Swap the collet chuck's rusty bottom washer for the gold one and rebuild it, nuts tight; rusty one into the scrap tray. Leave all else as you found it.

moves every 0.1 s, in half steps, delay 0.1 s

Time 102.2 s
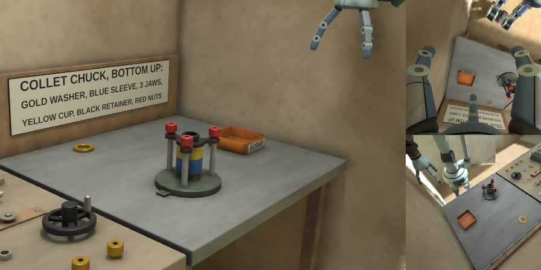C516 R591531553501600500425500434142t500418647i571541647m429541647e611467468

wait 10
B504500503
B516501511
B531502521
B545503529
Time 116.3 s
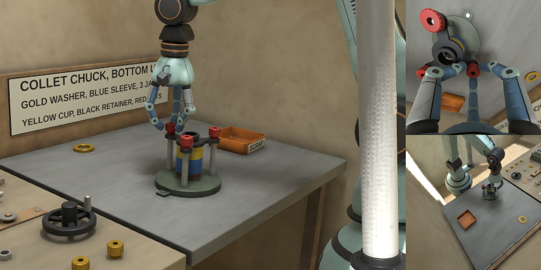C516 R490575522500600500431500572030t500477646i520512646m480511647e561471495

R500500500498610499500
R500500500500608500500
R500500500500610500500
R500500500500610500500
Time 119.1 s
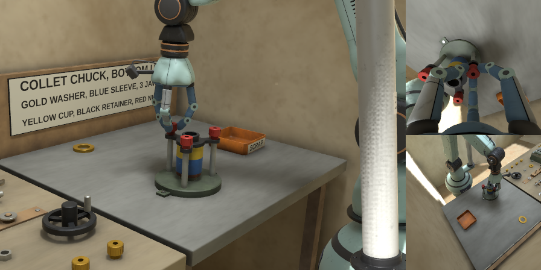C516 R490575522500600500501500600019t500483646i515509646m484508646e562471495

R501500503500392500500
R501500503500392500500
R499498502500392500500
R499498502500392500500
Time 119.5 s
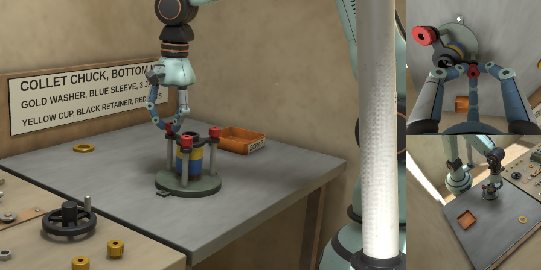C516 R490575522500600500428500569019t500482646i515508646m484508646e561471495

R499498502500392500500
R499498502500392500500
R499500502502394501500
R499498502502392501500
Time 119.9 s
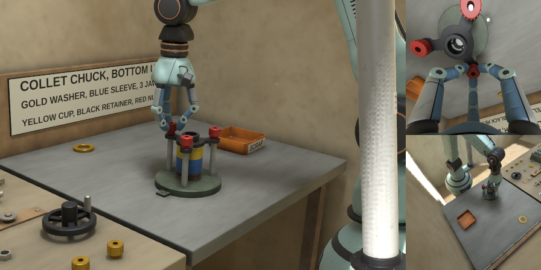C516 R490575522500600500400500496019t500482646i515508646m484508646e561471495

R499498502500392500500
R499500502500392500500
R499498502500390500500
R499498502500392500500
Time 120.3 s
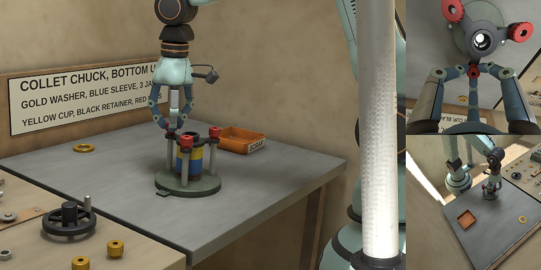C516 R490575522500600500427500431019t500483646i515509646m485509646e561471495

R499500502499392502500
R499498502499394502500
R499498502502392501500m512493494
R498498499502392501500i488492494
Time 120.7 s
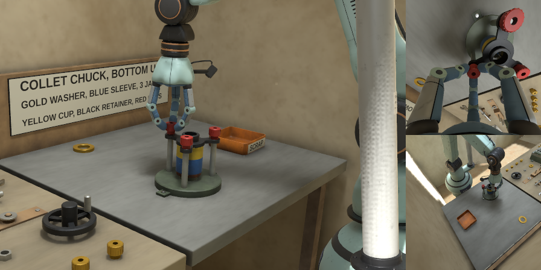C516 R490575522500600500511500401019t500483646i515509646m485509646e561471495

R500498500502394501500
R500500500500392500500
R500498500500400500500
R500498500500436500500
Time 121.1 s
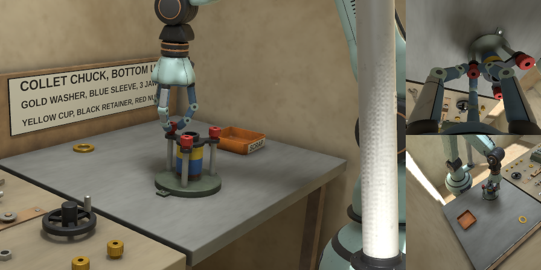C516 R490575522500600500578500438019t500483646i515509646m484509646e561471495

hold
Rt500508497i490494495m511494495
Rt500507498i492495496m509495496
Rt500507497
hold
R500500500500502500500t500504498i496497498m505498498
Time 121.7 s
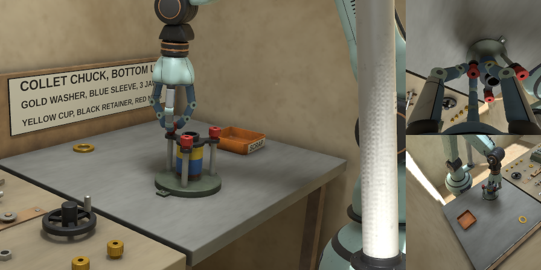C516 R490575522500600500584500446020t500483646i515509646m484509647e561471495

R498500499500504500500t500499500i499500500m501500500
R498500499500530500500t500498500i502501500m498501500
R500500500500572500500t500496500i503502500m496502500
R500500500500600500500
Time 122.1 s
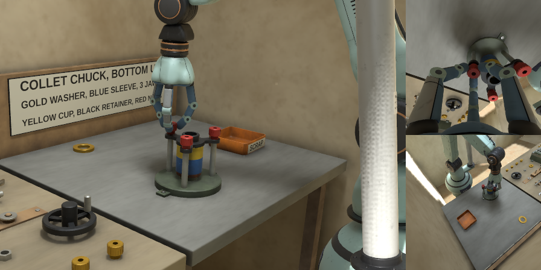C516 R490575522500600500573500432023t500481647i517509647m483510647e561471495

R500500500500608500500
R500500500500608500500t500498500i501501500
R500500500500612500500
R500500500498612499500
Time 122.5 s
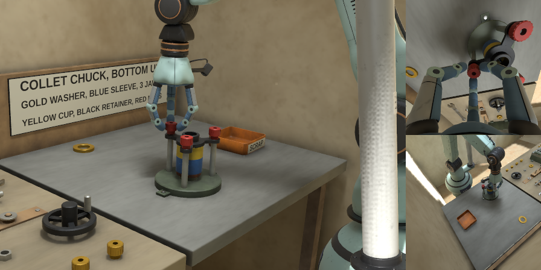C516 R490575522500600500501500400029t500478646i519511646m480511647e562471495

R500500500498610499500i501500500
R500502500500610500500
R500500500500610500500
R500500500500612500500
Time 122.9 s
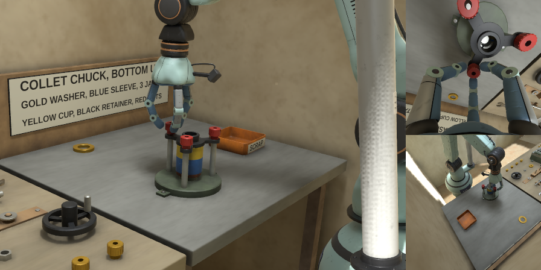C516 R490575522500600500420500440030t500477646i520511646m480511647e562471495

R500500500500610500500
R500500500498608499500
R500500500498610499500
R500500500500610500500
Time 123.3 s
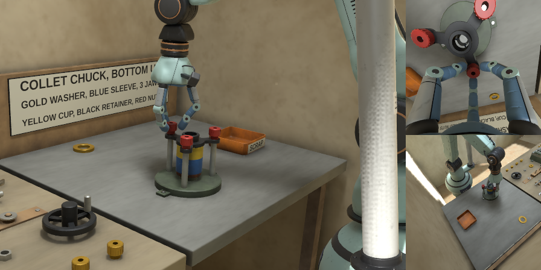C516 R490575522500600500402500519030t500477646i520511646m480511647e561471495

R500500500500608500500
R500500500500608500500
R500500500500610500500
R500500500500610500500
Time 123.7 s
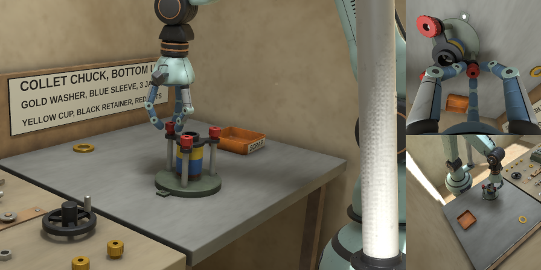C516 R490575522500600500439500579030t500477646i520511646m480511647e561471495

R500500500500610500500
R500500500500608500500
R500500500500608500500
R500500500500610500500
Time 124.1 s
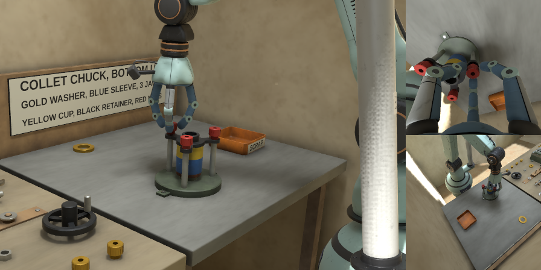C516 R490575522500600500517500599030t500477646i520511646m480511647e561471495

R500500500500610500500
R500500500500610500500
R500500500500610500500
R500500500500610500500
